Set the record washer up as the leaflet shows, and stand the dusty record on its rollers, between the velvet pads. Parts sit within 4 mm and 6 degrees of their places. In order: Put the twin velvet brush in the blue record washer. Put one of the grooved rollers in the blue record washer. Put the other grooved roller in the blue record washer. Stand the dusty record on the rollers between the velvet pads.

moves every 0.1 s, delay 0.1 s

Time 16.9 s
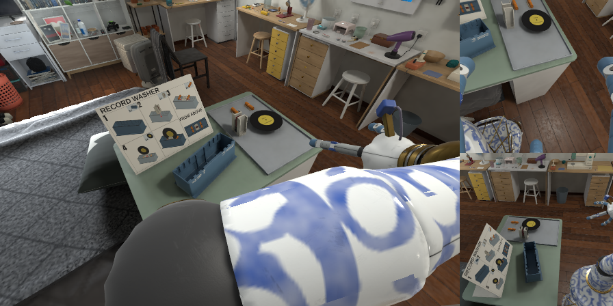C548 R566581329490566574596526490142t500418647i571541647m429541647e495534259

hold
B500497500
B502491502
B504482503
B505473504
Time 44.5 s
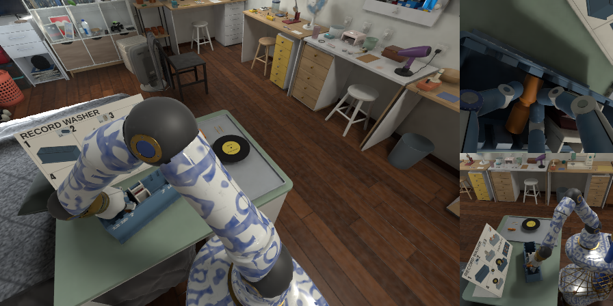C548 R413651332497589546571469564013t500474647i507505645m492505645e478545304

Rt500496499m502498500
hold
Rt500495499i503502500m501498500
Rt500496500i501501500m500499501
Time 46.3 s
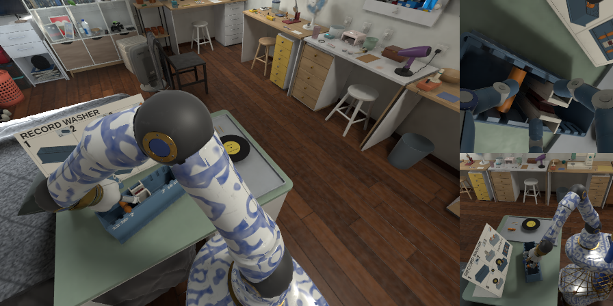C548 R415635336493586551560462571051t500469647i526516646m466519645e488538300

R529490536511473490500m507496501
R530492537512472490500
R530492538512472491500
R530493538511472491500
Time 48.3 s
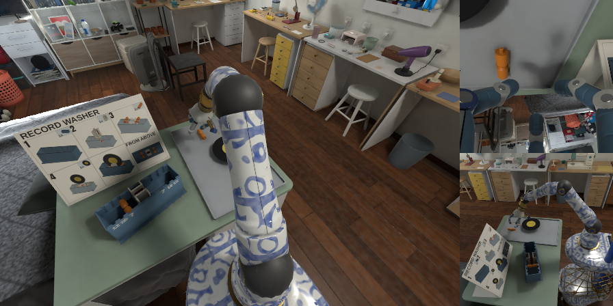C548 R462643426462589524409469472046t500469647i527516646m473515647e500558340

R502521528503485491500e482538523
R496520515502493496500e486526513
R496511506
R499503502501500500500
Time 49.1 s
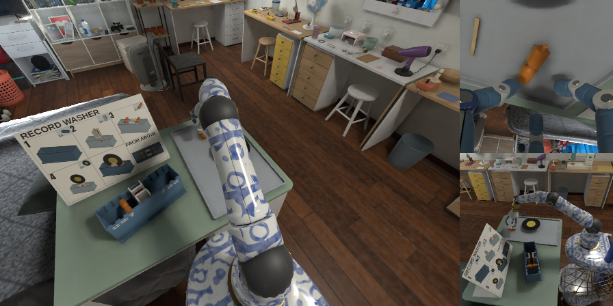C548 R463652436468593520414481453046t500469647i527516646m473515647e494571347

hold
R500499500
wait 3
R496510504
R493521507e490519507
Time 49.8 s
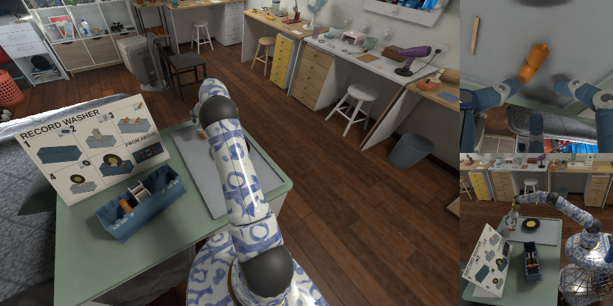C548 R463652437468593520414481453046t500469647i527516646m473515647e494573348

R493525506
R496523502
R499520500
R500516500
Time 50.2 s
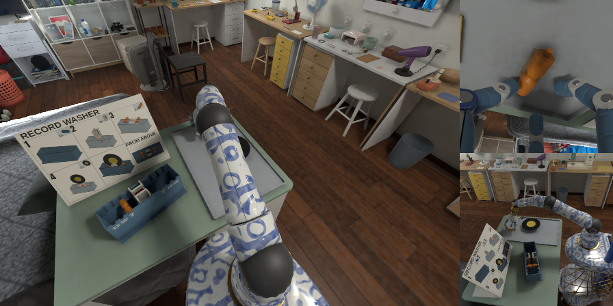C548 R460663439468593520414480453046t500469647i527516646m473515647e491580350

R500509500
hold
hold
Rt500503500i499499501m502499500
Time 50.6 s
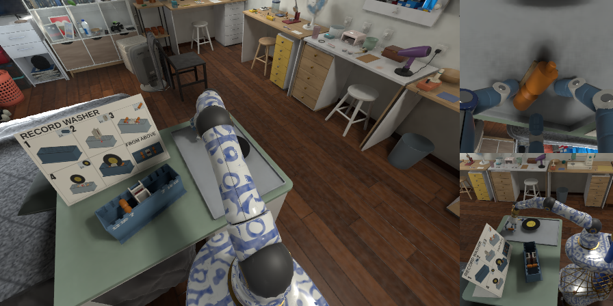C548 R460666439468593520414481453046t500469647i527516646m473515647e491581351

Rt500505500i497498501m504498500
Rt500505500m504498500
Rt500505500i495497500m504498500
R500500500500499500500t500505500i495497500m504498500
Rt500503500i495497500m504498500
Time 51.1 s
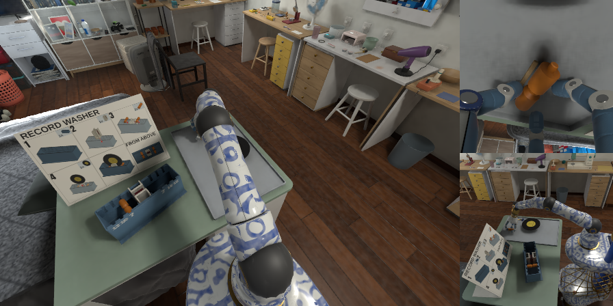C548 R460666439468593520414481452035t500475647i522513647m478513647e491581351

Rt500499500i495497500m504498500
Ri495497500m504497500
Ri495497500m504497500
Ri495496500m504497500
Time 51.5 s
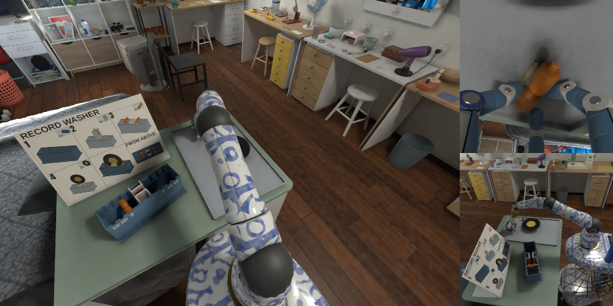C548 R460666439468593520414481452029t500475647i518511647m482510647e491581351

Ri499499499m504498500
Rm505498500
Rm505498500
Rm505497500
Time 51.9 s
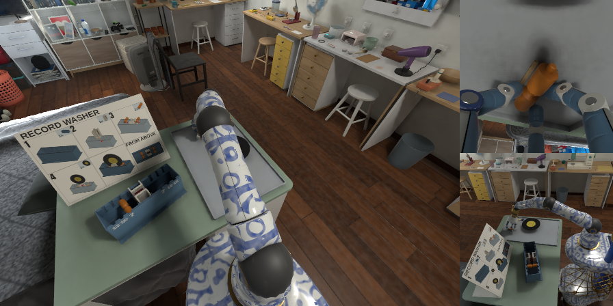C548 R460666439468593520414481452024t500474647i516510647m486508647e491581351

Rt500503499i498498499m502498499
Rt500506498i494496497m505496496
Rt500510496i490494495m509494494
Rt500510496i490494495m509493494
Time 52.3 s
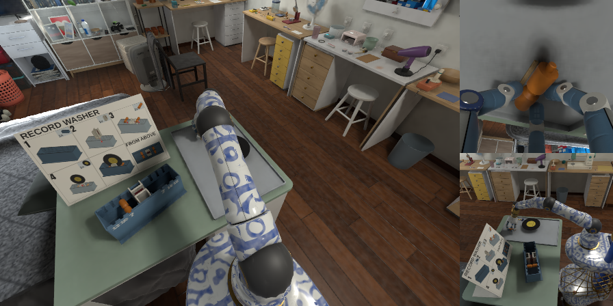C548 R460666439468593520414481452018t500475646i512508645m490507646e491581351

R501498499t500510496i494495497
R502488498t500510497i499497500m506491496
R502476496501500500500t500511496m504491496
R501463487504501501500i499497499m504490496
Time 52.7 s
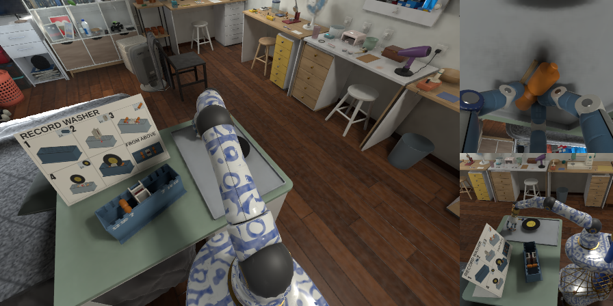C548 R461661438468592521414481452013t500476646i508506644m493507645e491577349

R498455476507501501500i498496499
R491457463511501502500m503489496
R484464453515501503500i499496499e508440445
R481468448516502504500
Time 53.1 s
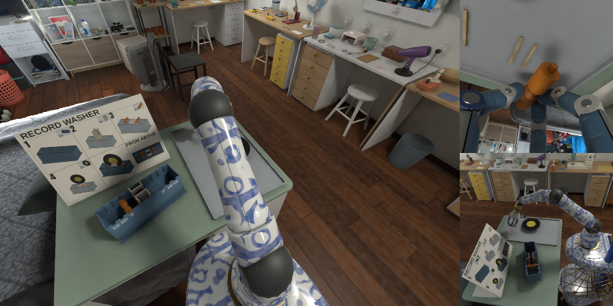C548 R458645426465587534414485451013t500476646i508506644m493507645e492552330

R481470446515501504500
R480475445511499503500i500496499m502488496
R480479444506497502500
R479483444500494501500
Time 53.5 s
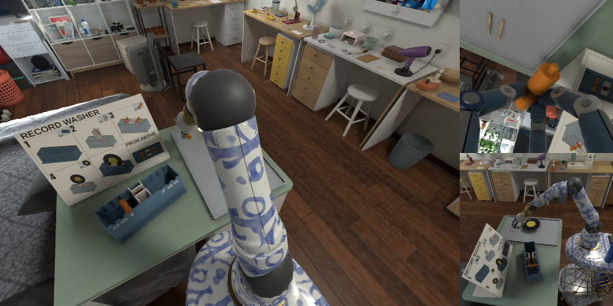C548 R450632402461576551415490449013t500476646i508506644m493506645e501536307

R479486444495492500500
R478491444488489499500i501496499
R478495444482486498500
R479499445478485497500
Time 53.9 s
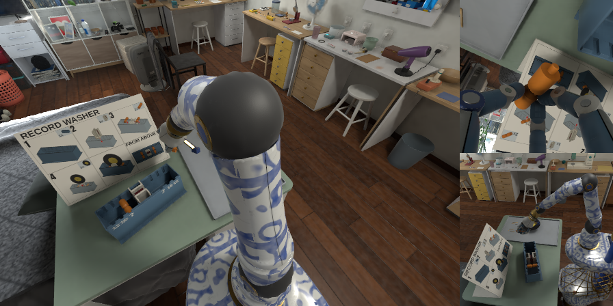C548 R440627376454581537423484439013t500476646i508506644m493506645e504532295

R480504448477485497500i502495499m502489496
R482516458480487498500
R486527472486491498500
R491530486492495499500
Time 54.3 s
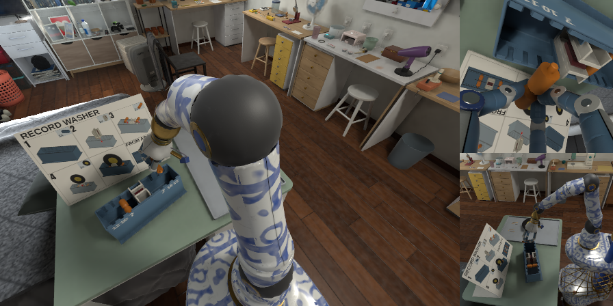C548 R432632355453588504435469431013t500476646i509505644m493506645e499533297

R496527495e489508517
R499516499
R500505501i503495500
R500500500
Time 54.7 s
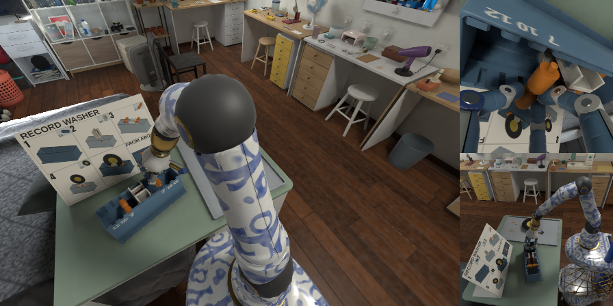C548 R431641352454589499436466431013t500476646i509505644m493506645e496535302

hold
R500500500
R500502500
R499504499
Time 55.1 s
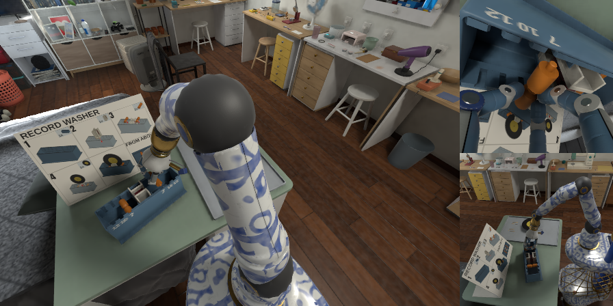C548 R430641352454589499436466431013t500476646i509505644m494506645e496535302

R499505499
R500505500501501501500
R500505500
R500505499
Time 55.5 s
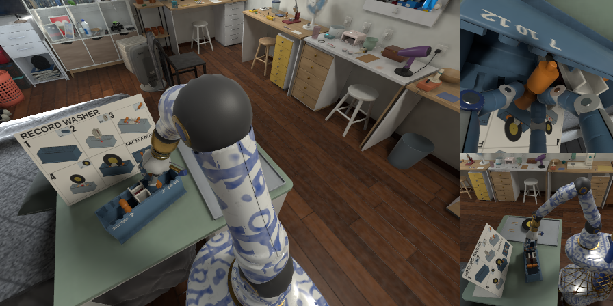C548 R430643352453588500436466431013t500476646i509505644m494506645e496536303

R500505500t500512495i502496500m500490497
R500505500
R500505500t500508497i496499497m503495497
R500499500t500505499i497501499m500496499
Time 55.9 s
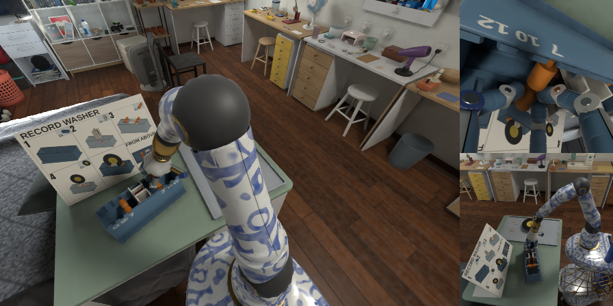C548 R430646352453588500436466431013t500476646i510504644m494507644e495536304

hold
R499499500
Rt500505498i500501500
Rm500494499
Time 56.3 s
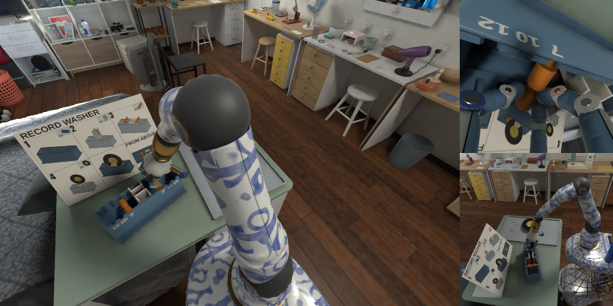C548 R430645352453588500436466431013t500476647i509505644m494507644e495536303

hold
hold
R499497500i499500499m500496498
R499494500499500500500
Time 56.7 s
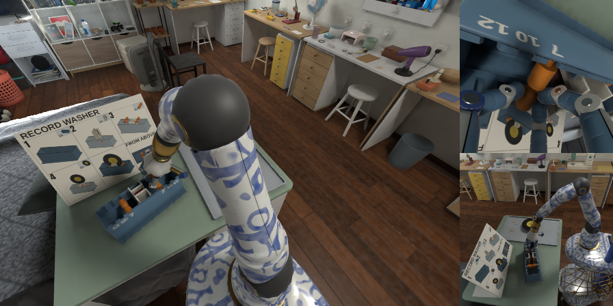C548 R430645352453588500436466431013t500476646i509505644m494507645e495536303

R499495500
R500498501
hold
Rt500507498i498498500m503495499
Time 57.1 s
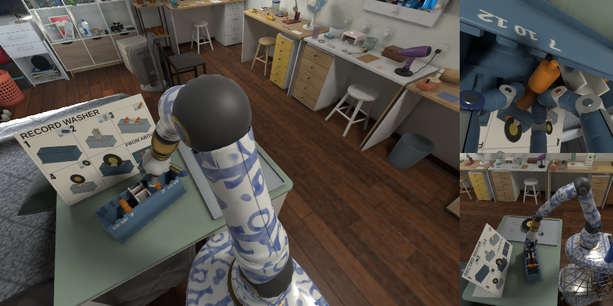C548 R430643352453588499436465431013t500476646i508506643m493507644e495536303

Ri497497499m504494498
Rt500508497i496497498m505493497
R500500501499500499500t500509497i494496497m506492495
Rt500510496i493495496m508491494
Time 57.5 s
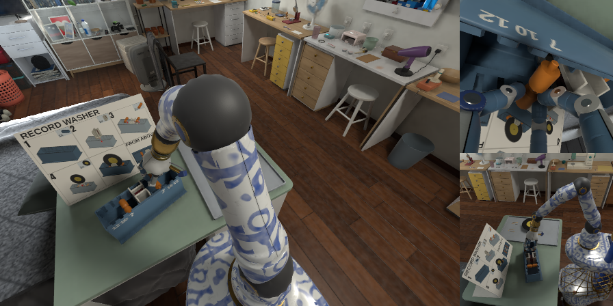C548 R430643352453588499436465431012t500477646i508506644m494507645e495536303

R500500501499499499500
R500500501498499499500t500507498i497497499m504493497
R500501501498500499500m503494497
R500503501
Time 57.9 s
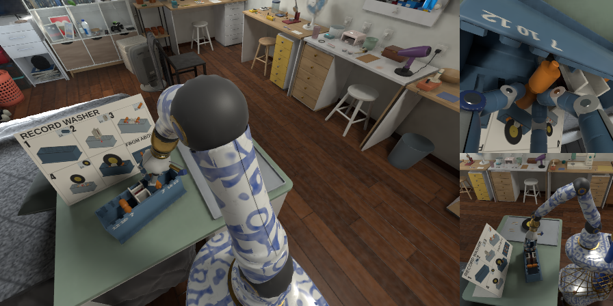C548 R430644353455589496436465432011t500477647i508505644m495507645e494537304

R499505501t500507497
R500499500t500505498i499499499m501494498
R499497500
Ri498499498
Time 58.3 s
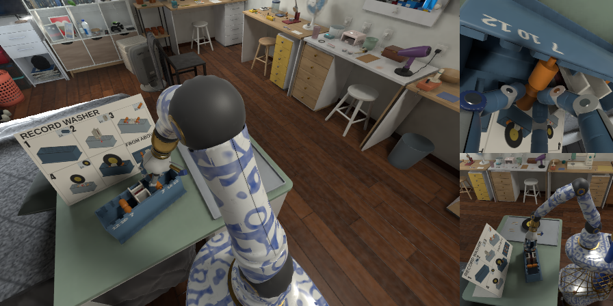C548 R430644353455589496436465432012t500478647i508505644m495507644e494537304

Rt500506498
hold
hold
R499499501500500499500m502494498
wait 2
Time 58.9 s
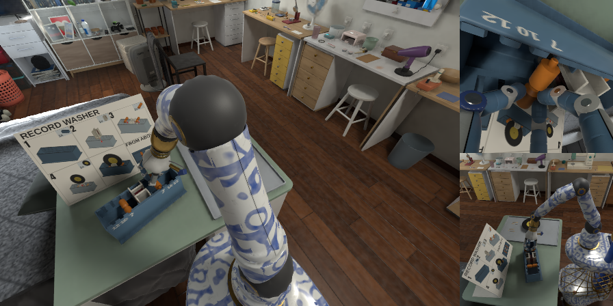C548 R430643353456590496435465432011t500478646i509505644m495507644e494537304

Ri497498499
hold
hold
R500500501
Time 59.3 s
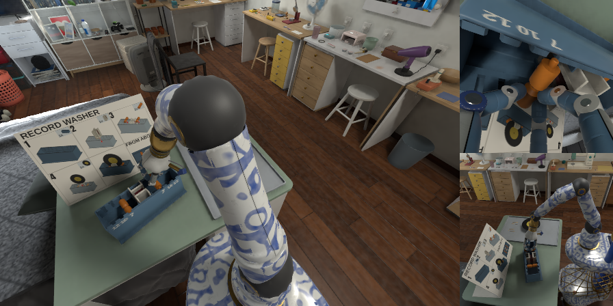C548 R430643353456590496435465432011t500478646i509505644m495507644e494537304

R500500501500499499500
R500500501499499498500
R500501501
R500502501499500499500
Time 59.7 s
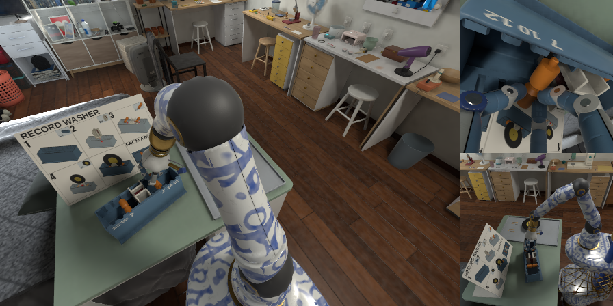C548 R430643353458590495435466432011t500479646i509505645m495507644e493537304

R500504502
R500506501
R499499500
R500496500t500503499i496499499m503498499
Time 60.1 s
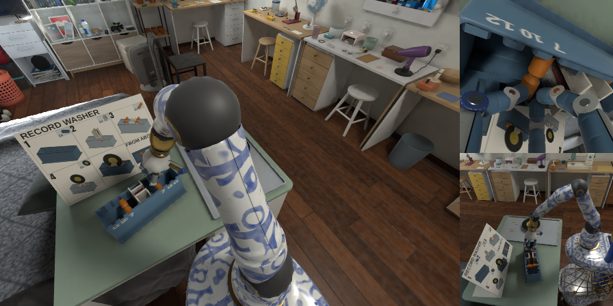C548 R430644353458591494435466432005t500483645i508504644m495502643e493538305

Rt500503499i496498498m504498498
Rt500503499i494498498m506498498
Rt500504499i493497497m507497497
Rt500504499i492497496m508497496
Rt500504498i491497495m509497495
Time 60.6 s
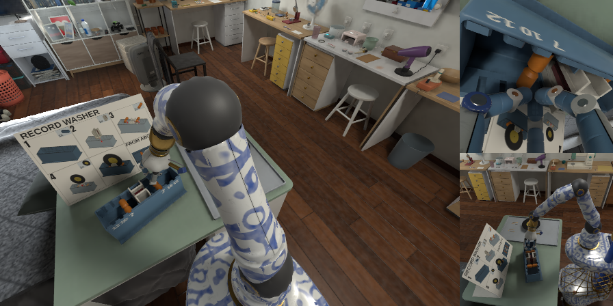C548 R430644353458591494435466432000t500487644i507502644m496501644e493537305

R500498500t500496503i502503502m498503503
R500496500500499501500t500499503i499502502m500502503
R500496500
Rt500503501i497499501m502500501
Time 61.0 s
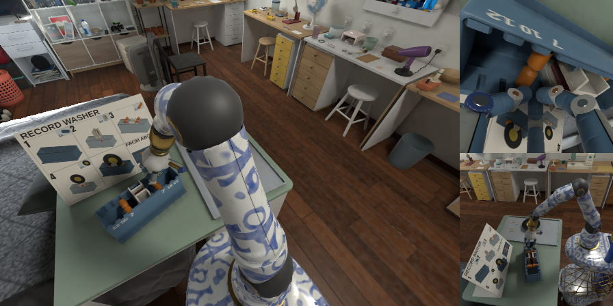C548 R430643353457590494436465432004t500486646i508504647m494503647e493537304

Rt500505500i496498500
Rt500505500i495498499
Rt500505500i496498499
Rt500505500
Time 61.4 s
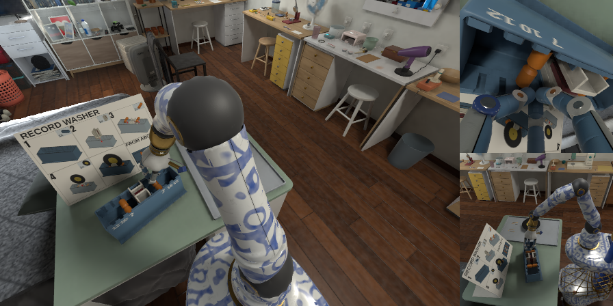C548 R430643353457590494436465432000t500490647i507503648m494503648e493537304

R501500501t500503499m504499498
R501500502500501501500t500504498i492496496m507496496
R501502502t500504497
R501503501501501501500m507496496
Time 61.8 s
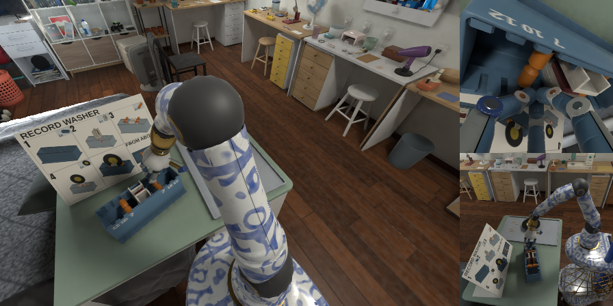C548 R430643354456590494436465432000t500492647i506503648m494503648e493537305

R500504501
R500505500500500500500
R500506500
R501506500i493496496
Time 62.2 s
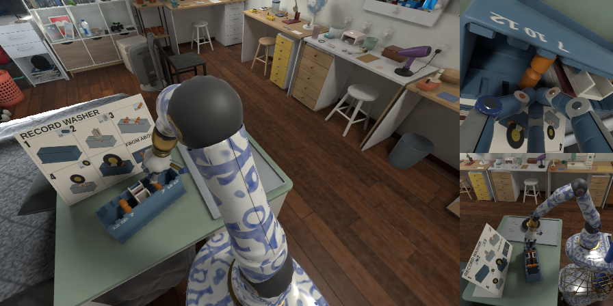C548 R430645354456590495436465432000t500491647i506503648m494503648e493538306

R501505500
R500505500i494496496m506497496
R500506500
R500505500
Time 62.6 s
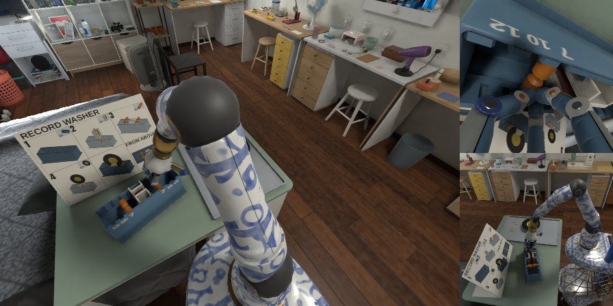C548 R430648354456590495436465432000t500492646i506503647m494503647e492538307

R500500500t500505498i492495496m508496496
Rt500508496i488492492m512493492
Rt500511495i485491491m515491491
hold
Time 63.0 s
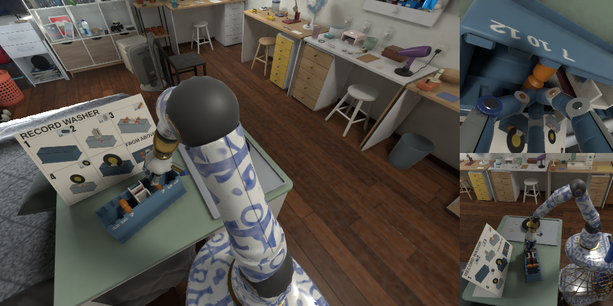C548 R431648354456590495436465432000t500492646i506503647m494503647e492538307

Rt500510495m515492491
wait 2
R500497499
R500494499
R500492500t500509495i486492491m514493491
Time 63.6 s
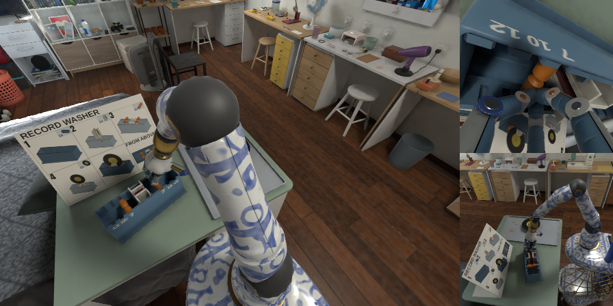C548 R431647354456590495436465432000t500493646i506503647m494503647e492538306

R500492500t500510495i485492491m515492491
R500493500501500500500
R500493500
Ri485492490m515492490
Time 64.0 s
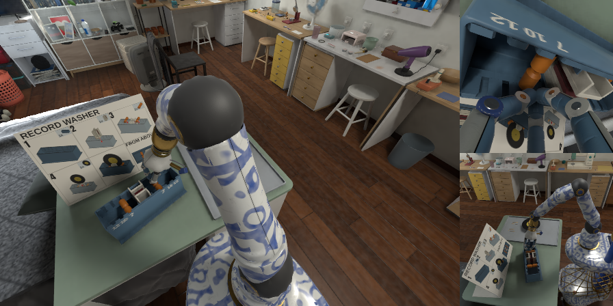C548 R431644354456590496436465432000t500492647i506503648m494503648e494537304

hold
Rt500505497i492496495m508496495
Rt500503498i494497496m506497496
R500498500i495497496
R502491500t500498499i500499498m501500498
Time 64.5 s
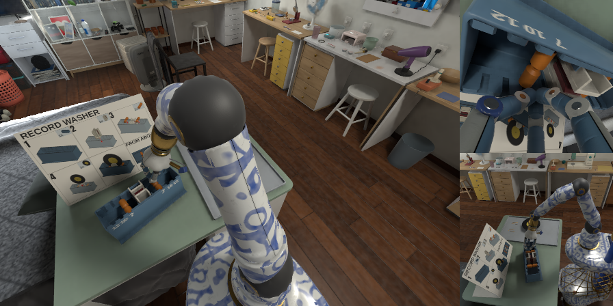C548 R430643354456590496436465432000t500492647i506503647m494503647e494537304

R505481501500500499500t500488500i510506499m490506499
R513473506504499495500t500483500i518510500m482510500
R520470511509499491500t500483500i517510500m482510500
R519478511511499489500
